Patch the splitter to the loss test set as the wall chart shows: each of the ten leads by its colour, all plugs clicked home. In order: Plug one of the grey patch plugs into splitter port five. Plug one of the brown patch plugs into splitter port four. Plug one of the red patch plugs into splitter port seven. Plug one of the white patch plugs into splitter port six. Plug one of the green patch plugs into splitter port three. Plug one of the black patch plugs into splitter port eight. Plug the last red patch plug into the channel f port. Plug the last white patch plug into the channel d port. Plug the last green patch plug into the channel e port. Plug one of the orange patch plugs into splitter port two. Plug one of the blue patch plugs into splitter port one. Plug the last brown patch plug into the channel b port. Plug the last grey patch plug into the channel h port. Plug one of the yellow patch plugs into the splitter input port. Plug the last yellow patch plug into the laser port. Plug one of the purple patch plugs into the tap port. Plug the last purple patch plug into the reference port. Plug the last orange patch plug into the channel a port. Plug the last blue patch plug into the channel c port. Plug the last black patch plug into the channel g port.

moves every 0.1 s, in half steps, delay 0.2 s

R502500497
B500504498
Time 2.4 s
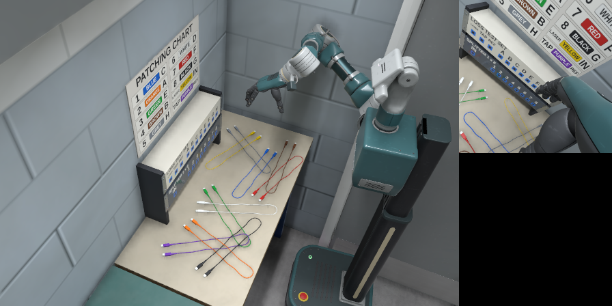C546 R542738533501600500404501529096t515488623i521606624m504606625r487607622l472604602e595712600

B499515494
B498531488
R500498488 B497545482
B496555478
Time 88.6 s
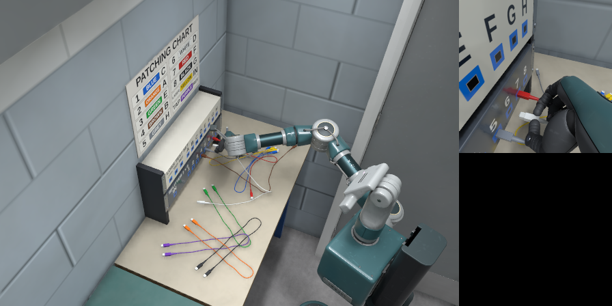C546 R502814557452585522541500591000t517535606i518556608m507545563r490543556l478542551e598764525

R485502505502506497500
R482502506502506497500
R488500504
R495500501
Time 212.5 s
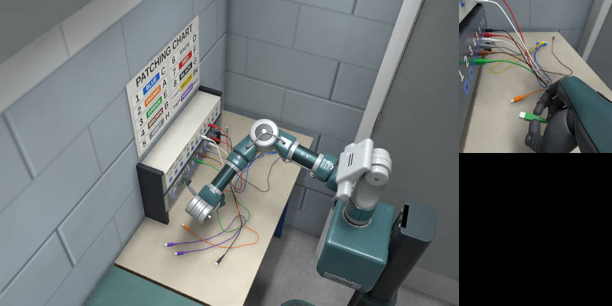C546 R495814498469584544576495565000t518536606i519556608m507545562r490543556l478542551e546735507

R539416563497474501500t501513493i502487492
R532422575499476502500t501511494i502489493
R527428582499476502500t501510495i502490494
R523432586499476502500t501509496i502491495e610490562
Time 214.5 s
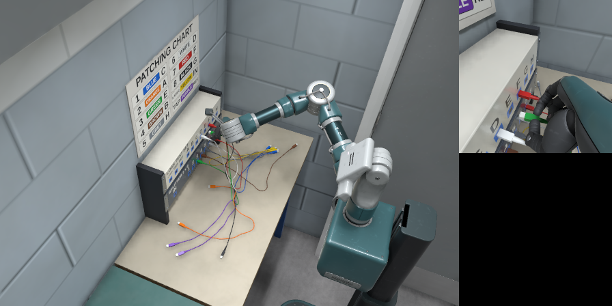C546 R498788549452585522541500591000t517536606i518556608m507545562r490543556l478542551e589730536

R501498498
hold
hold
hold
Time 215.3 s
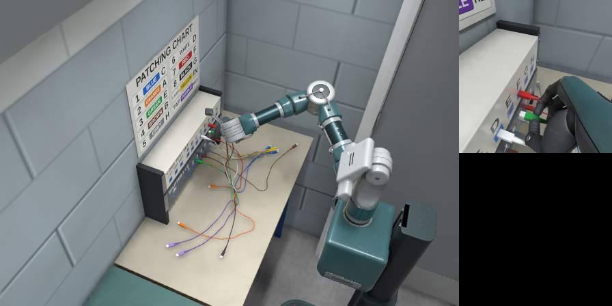C546 R498788549452585522541500591000t518535606i518556608m507545562r490543556l478542551e589730536

hold
hold
hold
hold
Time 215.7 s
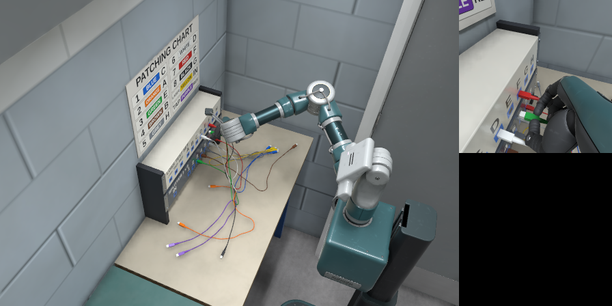C546 R498788549452585522541500591000t518535606i518556608m507545562r490543556l478542551e589730536

hold
hold
hold
hold
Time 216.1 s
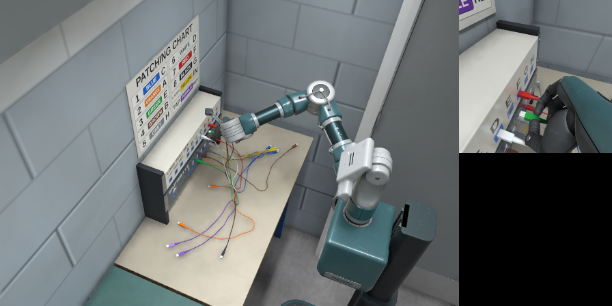C546 R498788549452585522541500591000t518535606i518556608m507545562r490543556l478542551e589730536

hold
hold
hold
hold
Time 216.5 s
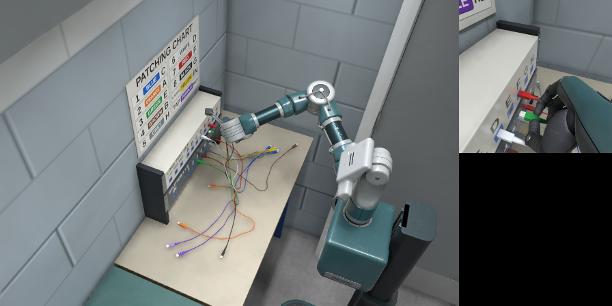C546 R498788549452585522541500591000t518535606i518556608m507545562r490543556l478542551e589730536

hold
hold
hold
hold
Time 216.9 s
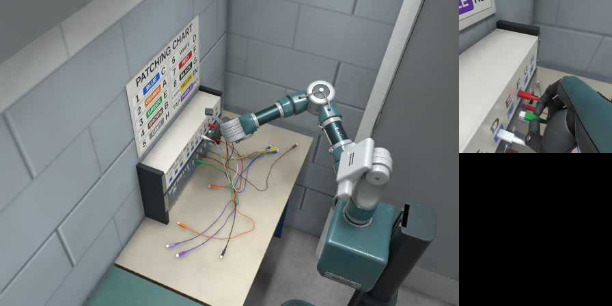C546 R498788549452585522541500591000t518535606i518556608m507545562r490543556l478542551e589730536

hold
hold
hold
hold
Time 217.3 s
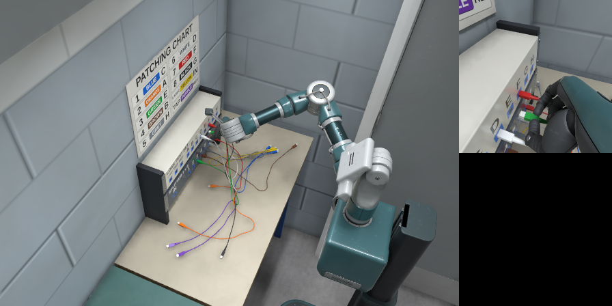C546 R498788549452585522541500591000t518535606i518556608m507545562r490543556l478542551e589730536

hold
hold
hold
hold
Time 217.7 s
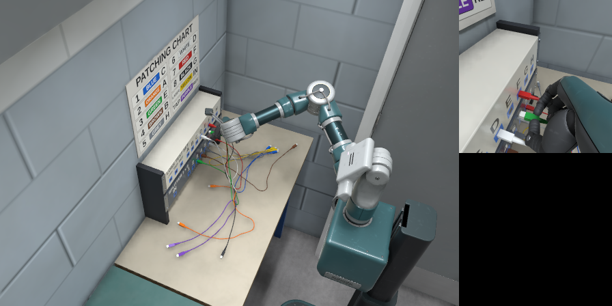C546 R498788549452585522541500591000t518535606i518556608m507545562r490543556l478542551e589730536

hold
hold
hold
hold
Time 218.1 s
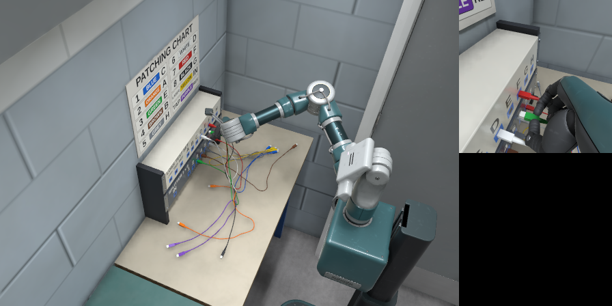C546 R498788549452585522541500591000t518535606i518556608m507545562r490543556l478542551e589730536

hold
hold
hold
hold
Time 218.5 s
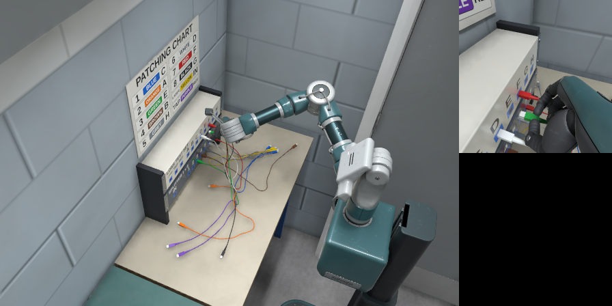C546 R498788549452585522541500591000t518535606i518556608m507545562r490543556l478542551e589730536

hold
hold
hold
hold
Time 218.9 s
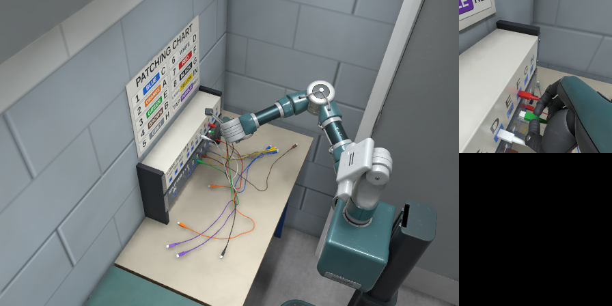C546 R498788549452585522541500591000t518535606i518556608m507545562r490543556l478542551e589730536

hold
hold
hold
hold
